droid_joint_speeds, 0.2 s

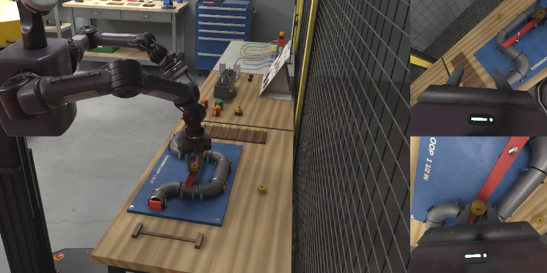R joints 105 5 -128 71 -59 25 -131, 568 -48 78, 1 0 -100, 94 33 1, 33. L joints 72 90 -70 113 -42 6 -128, 556 334 237, 66 -39 -64, -73 -54 -42, 67. Torso joints 742. Base. Camera 523 -1260 818, 6 89 -45, 100 -5 2

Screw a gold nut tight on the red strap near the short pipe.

[-0.24, 0.09, 0.41, -0.16, -0.41, -0.28, 1.71, 1.00, 0.00, 0.00, 0.00, -0.01, 0.00, 0.00, 0.00, 0.39, 0.000, 0.000, 0.000, 0.00]
